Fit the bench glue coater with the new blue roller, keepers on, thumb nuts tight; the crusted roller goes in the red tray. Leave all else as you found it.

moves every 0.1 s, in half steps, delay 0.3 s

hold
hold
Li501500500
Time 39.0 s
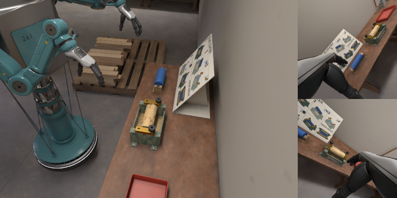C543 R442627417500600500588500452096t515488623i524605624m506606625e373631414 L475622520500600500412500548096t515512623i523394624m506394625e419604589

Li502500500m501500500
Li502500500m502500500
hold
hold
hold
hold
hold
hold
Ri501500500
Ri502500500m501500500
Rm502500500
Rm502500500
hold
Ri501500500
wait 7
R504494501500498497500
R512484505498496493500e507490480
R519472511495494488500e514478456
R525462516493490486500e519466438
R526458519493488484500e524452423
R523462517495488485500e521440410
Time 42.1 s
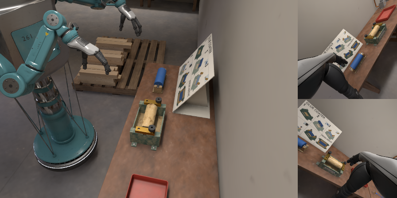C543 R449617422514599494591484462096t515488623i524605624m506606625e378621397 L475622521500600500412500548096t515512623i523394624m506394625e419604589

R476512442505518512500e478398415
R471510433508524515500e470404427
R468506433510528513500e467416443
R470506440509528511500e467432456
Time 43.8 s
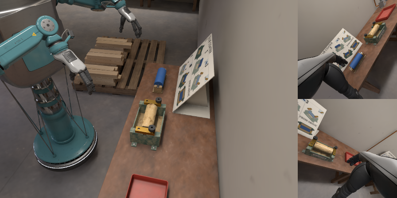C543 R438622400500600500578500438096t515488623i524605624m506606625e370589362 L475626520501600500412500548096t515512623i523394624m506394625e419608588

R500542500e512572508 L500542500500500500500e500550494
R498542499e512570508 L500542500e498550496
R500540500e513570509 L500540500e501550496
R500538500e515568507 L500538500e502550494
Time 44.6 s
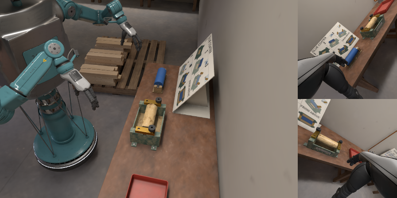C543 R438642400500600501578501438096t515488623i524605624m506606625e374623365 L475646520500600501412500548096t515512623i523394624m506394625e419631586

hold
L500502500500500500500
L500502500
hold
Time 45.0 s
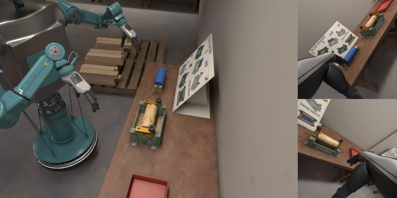C543 R438644400500600500578500438096t515488623i524605624m506606625e376626364 L475648520500600501412500548096t515512623i523394624m506394625e420636585

B505497503
B513492510
B524485518
R503502497500500500500 B534479525
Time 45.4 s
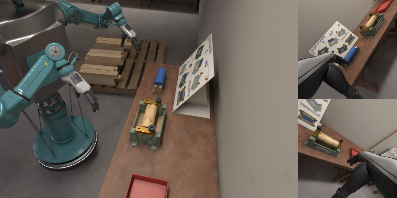C543 R438645400500600501578500438096t515488623i524605624m506606625e376627364 L475648520500600501412500548096t515512623i523394624m506394625e420636585

B542475530
R501502498 B548472534
B552470538
B555468540
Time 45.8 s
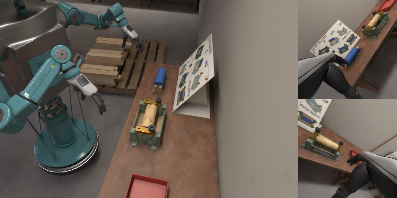C543 R448644395500600500581500442096t515488623i524605624m506606625e388627356 L478648517500600500410500544096t515512623i523394624m506394625e420636579

B555468540
B552469538
B548472535
B542475531
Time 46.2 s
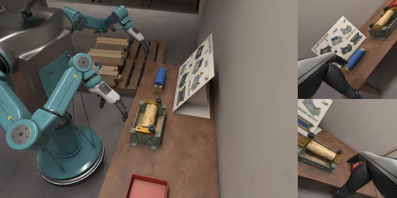C543 R471645386500600500587500451096t515488623i524605624m506606625e416627340 L487648510500600500406500533096t515512623i523394624m506394625e423636565

B535480525
B525485519
B515491512
hold
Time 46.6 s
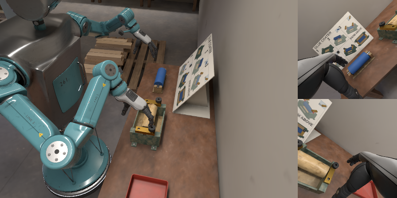C543 R494645379500600500592500461096t515488623i524605624m506606625e444627328 L497648505500600501403500523096t515512623i523394624m506394625e427636552

hold
R499500502500502500500i500498501 L500500497500504500500i500502501 B500500500
R505506504500518500500t500505501i500491501m500494500e514468502 L505502470500520500500t500495501i500509501m500506500
R510512506500536500500t500511501i500486501m500488500e529436503 L512504439500544500500t500489501i500514501m500512500
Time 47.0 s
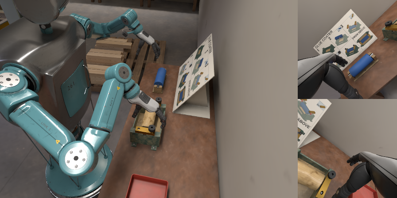C543 R503645377500600500594500465096t515488623i524605624m506606625e455627324 L501648503500600501402500519096t515512623i523394624m506394625e428636548

R509510508500544500500t500512501i500488500m500488500e532420509 L516504416500570500500t500488501i501512500m500512500
R505510507500544500500t500513500i500490500m500488500e530424518 L517504407498590499500t500487500i501510500m500512500e566452506
R505508504500544500500t500512500i500489500m500488500e526432522 L518502408498598499500t500488500i500511500m500512500e578476485
R507508504500544500500t500512500i500496500m500488500e523442528 L518502415497598500500t500488500i500504500m500512500e590520456
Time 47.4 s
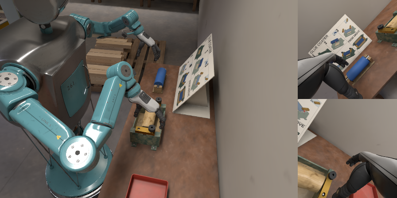C543 R504646378500600500588500453090t515494624i524596626m506600625e458620325 L502649497500600501406500533089t515506624i523404626m506400625e431634549

R507506504500544500500t500505500i500496500m500495500e522448532 L518502418497602500500t500495500i500504500m500505500e601542431
R506508505500546500500t500504500i500497500m500496500e521454537 L516504416497608500500t500496500i500503500m500504500e610540412
R505510504500548500500t500504500e519460540 L518504415497612500500t500496500e613526396
R505510504500548500500t501519498i499490499m500490498e516466540 L515502415498614499500t501481498i499510499m500510498e608504390
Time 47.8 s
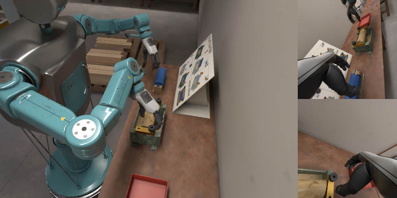C543 R505648379500600500569500428060t515509624i524583626m506584625e463606329 L505649479500600502446498584059t515491624i524417626m506416625e448629546

R503508505500548500500t500504500i500498500m500497500e513472540 L513502414498614499500t500496500i500502500m500502500e603468398
R503508505500548500500t500496500i500502500m500502500e513478540 L516502414498612499500t500504500i500498500m500498500e598434405
R505512504500548500500e510484538 L517504412498612499500e590418392
R505512504500548500500e508490536 L517506407498612499500e578412372
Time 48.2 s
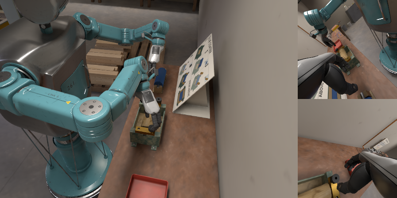C543 R506650380500600500541500409046t515518624i524578625m506579625e467598337 L508651461500600501523499597046t516482624i524422625m506422625e471635525

R502514501500548500500e508496533 L518508402498606499500e560412354
R502518501500546500500e507494532 L519512401498596499500e539418338
R502520501500536500500e505492525 L516518416498574499500e513438356
R500520500e503494515 L510528445500546497500e500468402
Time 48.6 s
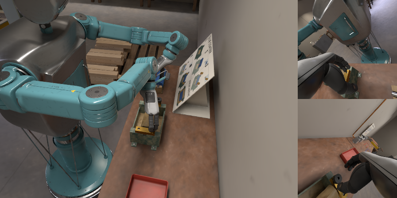C543 R507652381500600500506500400051t515514624i524580625m506580625e470594345 L511651443500600500587500549050t515486624i524420625m506420625e489619501

R499516502500504500500e500498506 L505530475500522497500e496490452
R499510502 L502518491
hold
hold
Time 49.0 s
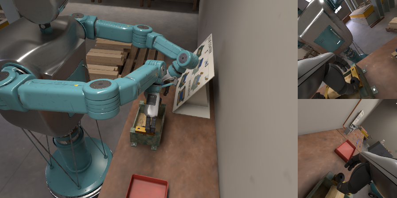C543 R507656381500600500481500402052t515514624i524580625m506580625e471593351 L515655426499600500600501496051t515486624i524420625m506420625e494606473

hold
hold
R500498500 L502500501
Re503502497 L500498500e505506504
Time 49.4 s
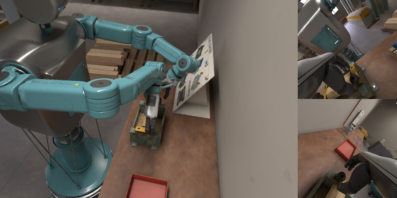C543 R507657381500600500481500402052t515514624i524580625m506580625e471593351 L515657425500600500600500493051t515486624i524420625m506420625e493606471

R500498500e505508494 Le509512508
Re508514491 Le514516512
Re509514489 Le515518513
R500498500e509514489 L502498501e518522513
Re509510492 Le516524511
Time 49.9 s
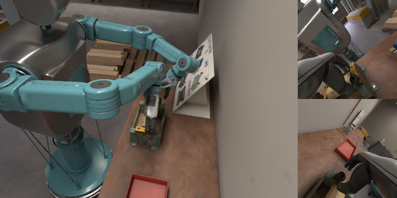C543 R507657381500600500481500402052t515514624i524580625m506580625e471594350 L515657425500600500600500493051t515486624i524420625m506420625e494608472

Re508506494 Le516526511
Re507502495 Le518524510
R500500500e505502497 Le516524509
Re505502497 L500500500e513518506
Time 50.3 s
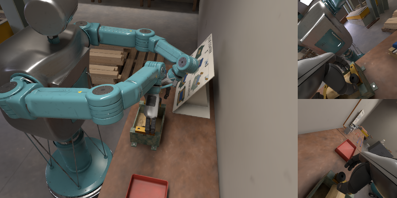C543 R507657381500600500482500402052t515514624i524580625m506580625e473597348 L515657425500600500600500493051t515486624i524420625m506420625e498612474

R500500500e504502498 L500502500e509512505
R500502500 Le507508501
hold
hold
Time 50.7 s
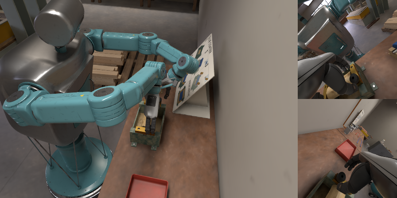C543 R507657381500600500482500402052t515514624i524580625m506580625e475597347 L515657425500600500600500494051t515486624i524420625m506420625e501617476

hold
hold
hold
hold
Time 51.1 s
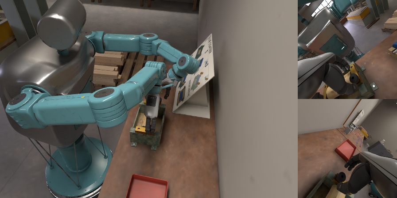C543 R507657381500600500481500402052t515514624i524580625m506580625e475598347 L515657425500600500600500494051t515486624i524420625m506420625e502618477

R500512500t500504500i500497500m500497500e499494502 L500512500t500496500i500503500m500503500e502498501
R501524498501500498500t500509500i500491500m500491500e498488506 L501524498t500491500i500509500m500508500e502496501
R501524498t500512500i500488500m500488500e499490507 L503524500t500488500i500512500m500511500e502496501
R501518498t500511500i500488500m500488500e499492507 L501518498t500489500i500512500m500511500e500494500
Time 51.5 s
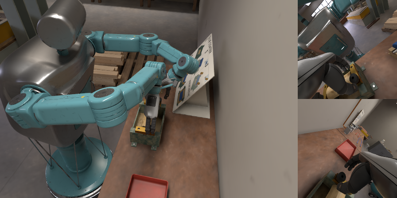C543 R507657381500600500481500402052t515514624i524580625m506580625e475598347 L515657425500600500600500494051t515486624i524420625m506420625e502618476

Rt500510500i500489500m500488500e499490507 L500510500t500490500i500511500m500511500e499492502
R500502500t500497500i500494500m500495500 Lt500503500i500506500m500504500e499492502
R500502500500498500500t500500499i500499500m501500500e498488509 L497502500500498500500i500501500m500505500
R500502500500490500500t500510497i499497498m500497498e495480509 L500502500500490500500t500494499i500504499m500502500
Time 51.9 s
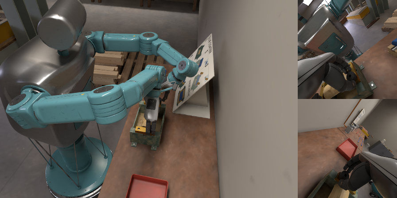C543 R507662381500600500481500402029t515525624i524568626m506569625e475596349 L515662425500600500600500494029t515475624i524432626m506431625e502617477

R499500502500452500500t501520495i499493498m500493497 L502500501500452500500t501484497i499508498m500505498
R500500500500412500500t502524493i499490497m499490496 L500500500500412500500t501480495i499509497m500506497
R500500500500390500500 L500500500502390501500i498510497m500508496
R500500500500386500500t501523493i498489497m499489496e469478431 L500498500502384501500t503480494i498510496m500509496e484502608
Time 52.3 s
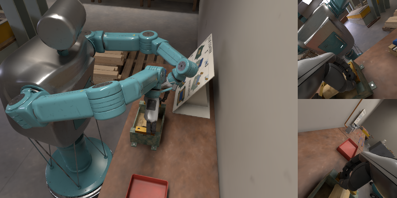C543 R507662381500600500484500401024t516525624i524564625m507565625e474593350 L515662425500600500600500496025t515476624i524436626m506437625e502616478

R498498499500384500500 L498498499499384502500t505478493i498511496m500510496
R498498499500384500500 L498498499497386500500t505477493e469484600
R498500499500390500500 L498498499499390502500
R498500499500396500500e451514413 L497498500499396502500
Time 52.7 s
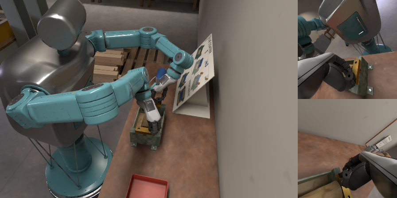C543 R507662382500600500552500415021t516528624i524563625m506564625e469588340 L515662425500600501578499563021t513473624i524437625m506437625e500617496

R500500497500404500500 L497498500499404502500
R500500497500412500500 L497500500499412502500
R498500496500416500500e459520444 L497500497500416500500t506477492m499511495e487452510
R498500496500420500500 L496500499500420500500e492450493
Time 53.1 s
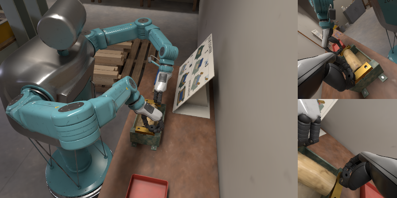C543 R507662382500600500597500478021t516528624i524563626m506564625e460589322 L516662425500600501510499599021t513473624i524438625m507437625e494613514

R498500496502422501500 L496500499500422500500
R500500497502422501500t499522493i499488496 L497500497500422500500t507477493
R501500496502424501500e496526483 L497500497500422500500
R501500496501426498500 L495500496500424500500
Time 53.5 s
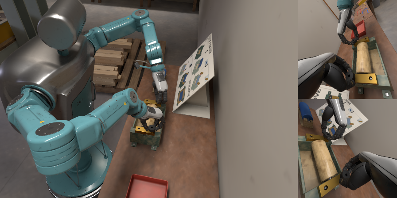C543 R507662382500600499592501538021t516528624i524563626m506564625e452593310 L516662425500600500451500587020t513473624i524438625m506436625e491604517

R503500497501426498500 L495500496501426498500e519478438
R503500497500418500500e528548508 L497500495501418498500
R503500497502406501500 L497500495502408501500
R503500497502396501500 L497500495502398501500
